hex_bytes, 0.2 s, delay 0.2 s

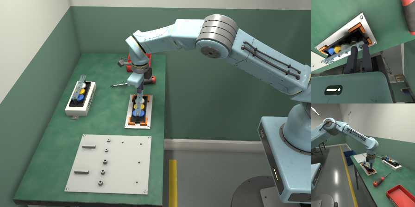R -58 680 903, 0 100 0, 35 0 94, 13. Base. Camera 741, 0 65 76, 100 0 0

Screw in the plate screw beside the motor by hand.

8217F98007FD7FF2D8D00800800800
